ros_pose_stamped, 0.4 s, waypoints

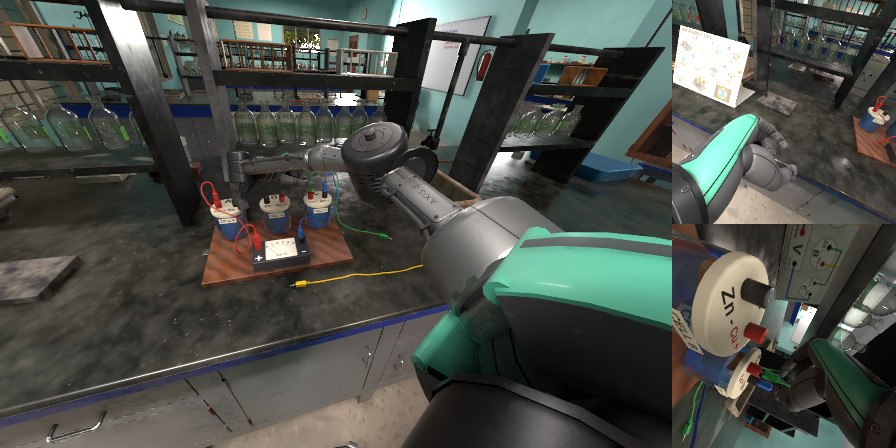R 621 -417 173, -41 -83 -39, 90 -42 -5, 6, tips 16 31 124, 16 59 125, 6 45 64, -10 43 56, -22 42 51. L 432 297 222, 18 -69 -70, -97 -25 0, 16, tips 15 -25 124, 15 -69 126, 6 -44 74, -10 -40 66, -22 -39 60. Base. Head -41 33. Camera 102 -58 479, 59 -55 -59, -65 -76 5
right_pose: {position: {x: 0.6213, y: -0.4174, z: 0.1731}, orientation: {x: 0.695, y: 0.459, z: -0.478, w: 0.280}}
right_gripper: {position: 0.0059}
right_thumb: {thumb_x: 0.0158, thumb_y: 0.0314, thumb_z: 0.1242}
right_index: {index_x: 0.0160, index_y: 0.0595, index_z: 0.1255}
right_middle: {middle_x: 0.0063, middle_y: 0.0450, middle_z: 0.0637}
right_ring: {ring_x: -0.0099, ring_y: 0.0428, ring_z: 0.0558}
right_little: {little_x: -0.0221, little_y: 0.0420, little_z: 0.0508}
left_pose: {position: {x: 0.4321, y: 0.2968, z: 0.2224}, orientation: {x: 0.730, y: -0.565, z: 0.304, w: 0.237}}
left_gripper: {position: 0.0158}
left_thumb: {thumb_x: 0.0155, thumb_y: -0.0255, thumb_z: 0.1241}
left_index: {index_x: 0.0153, index_y: -0.0688, index_z: 0.1256}
left_middle: {middle_x: 0.0062, middle_y: -0.0438, middle_z: 0.0738}
left_ring: {ring_x: -0.0098, ring_y: -0.0404, ring_z: 0.0661}
left_little: {little_x: -0.0216, little_y: -0.0392, little_z: 0.0598}
base: {forward: 0.0000, left: 0.0000, turn_left: 0.000}
head: {pan: -0.715, tilt: 0.577}

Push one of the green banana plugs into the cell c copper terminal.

right_pose: {position: {x: 0.6205, y: -0.4185, z: 0.1810}, orientation: {x: 0.696, y: 0.458, z: -0.478, w: 0.279}}
right_gripper: {position: 0.0046}
right_thumb: {thumb_x: 0.0150, thumb_y: 0.0332, thumb_z: 0.1242}
right_index: {index_x: 0.0152, index_y: 0.0599, index_z: 0.1255}
right_middle: {middle_x: 0.0063, middle_y: 0.0440, middle_z: 0.0726}
right_ring: {ring_x: -0.0099, ring_y: 0.0406, ring_z: 0.0637}
right_little: {little_x: -0.0212, little_y: 0.0398, little_z: 0.0576}
left_pose: {position: {x: 0.4322, y: 0.2968, z: 0.2221}, orientation: {x: 0.730, y: -0.565, z: 0.304, w: 0.237}}
left_thumb: {thumb_x: 0.0156, thumb_y: -0.0250, thumb_z: 0.1240}
left_index: {index_x: 0.0159, index_y: -0.0681, index_z: 0.1256}
left_middle: {middle_x: 0.0062, middle_y: -0.0439, middle_z: 0.0740}
left_ring: {ring_x: -0.0098, ring_y: -0.0406, ring_z: 0.0657}
left_little: {little_x: -0.0215, little_y: -0.0389, little_z: 0.0591}
head: {pan: -0.714, tilt: 0.577}
